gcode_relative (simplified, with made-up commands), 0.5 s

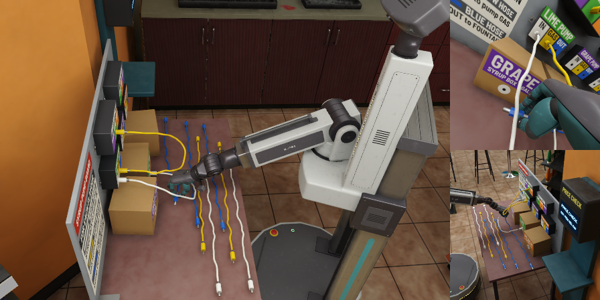R 598 238 847, 14 5 -99, 99 9 14, 9, tips 16 35 121, 23 59 122, 7 60 123, -8 29 64, -17 31 57. Base. Camera 164 1272 2095, 17 -73 -66, -96 -29 6

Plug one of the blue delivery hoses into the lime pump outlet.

G91 G1 X-15.6 Y-1.6 Z60.6 A0.7 B11.3 C-14.9 S0.0
